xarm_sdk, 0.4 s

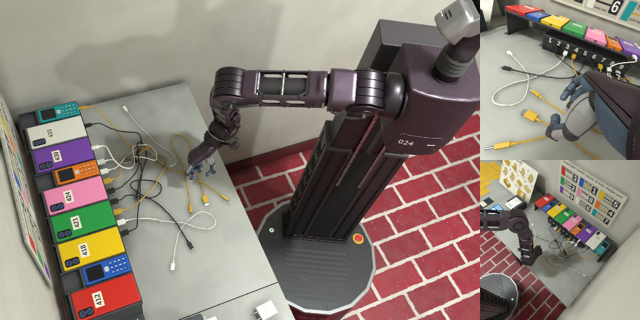R 61 -509 67, 39 17 -91, 39 -92 0, 16, tips 14 20 90, 14 60 92, 5 37 62, -8 34 55, -18 33 50. Base. Camera 853 -526 1450, -53 8 -84, -5 99 12
arm.set_servo_cartesian([61.4, -509.5, 66.8, -179.9, -25.1, 23.2])
arm.set_gripper_position(166)
arm.move_thumb(14.3, 19.8, 90.2)
arm.move_index(14.2, 59.6, 91.8)
arm.move_middle(5.1, 36.7, 62.4)
arm.move_ring(-7.9, 33.7, 55.4)
arm.move_little(-17.9, 32.6, 49.7)
base.move(0.0, 0.0, 0.0)

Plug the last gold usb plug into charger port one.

arm.set_servo_cartesian([91.3, -496.1, 33.4, -182.4, -25.3, 23.2])
arm.set_gripper_position(107)
arm.move_thumb(14.4, 25.4, 89.0)
arm.move_index(15.2, 54.4, 89.9)
arm.move_middle(5.1, 36.7, 61.2)
arm.move_ring(-7.9, 33.7, 54.3)
arm.move_little(-17.4, 33.3, 49.4)
base.move(0.1, 0.0, 0.0)
